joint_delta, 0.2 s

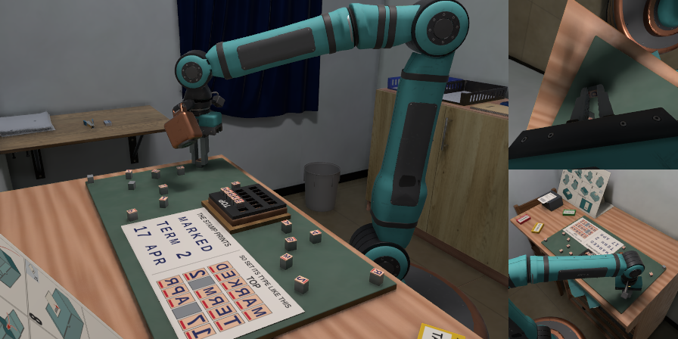R joints 54 -11 115 0 75 -72, 340 -386 33, 0 0 -100, -30 95 0, 15. Camera 1077 360 404, -74 -57 -36, -61 79 0

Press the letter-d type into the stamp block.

R499497489500513501485
